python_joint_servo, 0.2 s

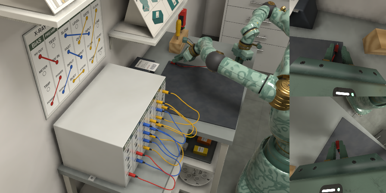R joints 116 35 -91 131 -115 96 8, 405 -79 903, 9 14 -99, -86 52 0, 12. L joints 114 0 -114 68 -148 75 -109, 735 4 882, 76 10 -64, 12 -99 -1, 26. Torso joints 189. Base. Camera 44 1374 1891, 42 -64 -65, -83 -55 0
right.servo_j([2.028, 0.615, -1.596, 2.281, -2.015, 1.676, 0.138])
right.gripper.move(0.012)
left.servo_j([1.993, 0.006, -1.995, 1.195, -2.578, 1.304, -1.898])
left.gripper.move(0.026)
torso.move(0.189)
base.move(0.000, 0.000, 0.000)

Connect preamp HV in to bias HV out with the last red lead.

right.gripper.move(0.000)
left.servo_j([1.957, 0.023, -1.999, 1.189, -2.596, 1.239, -1.896])
